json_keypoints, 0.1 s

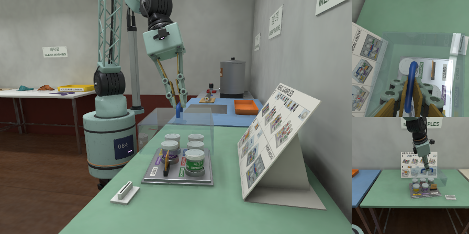R 686 -134 1079, 39 -10 -92, -76 -60 -26, 12. Base. Camera 1195 -665 1205, -68 69 -23, 72 70 -2
{"arm": {"points": [639.1, -121.6, 1188.4, 697.8, -124.3, 1082.6, 673.8, -143.2, 1074.4]}, "base": [0.0, 0.0, 0.000]}

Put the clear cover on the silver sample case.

{"arm": {"points": [631.6, -113.7, 1189.3, 683.8, -118.2, 1080.8, 668.5, -130.2, 1075.9]}, "base": [0.1, -0.1, 0.000]}
